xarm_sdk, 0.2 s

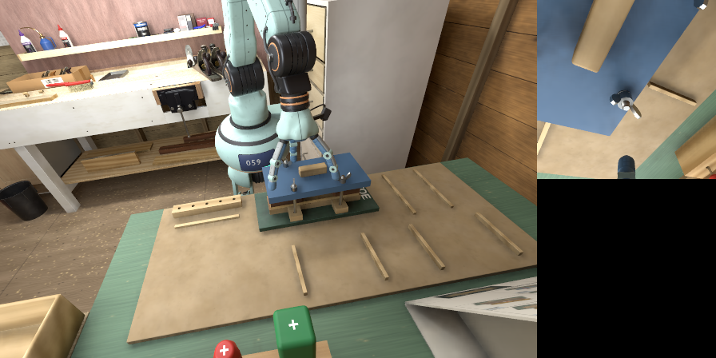R 440 88 162, 17 0 -99, 99 -2 17, 142, tips 0 -84 146, 71 41 146, -71 41 147. Base. Camera 918 -15 522, -79 4 -61, 14 98 -11
arm.set_servo_cartesian([439.6, 88.3, 161.9, 170.2, -0.1, 88.9])
arm.set_gripper_position(850)
arm.move_thumb(0.0, -84.1, 145.9)
arm.move_index(71.3, 41.2, 146.3)
arm.move_middle(-71.3, 41.0, 146.6)
base.move(0.0, 0.0, 0.0)

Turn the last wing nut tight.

arm.set_servo_cartesian([436.8, 87.1, 186.9, 170.2, -0.1, 92.9])
arm.set_gripper_position(801)
arm.move_thumb(0.0, -81.1, 146.9)
arm.move_index(60.3, 35.1, 146.3)
arm.move_middle(-60.3, 35.0, 146.6)
base.move(0.1, -0.1, 0.0)
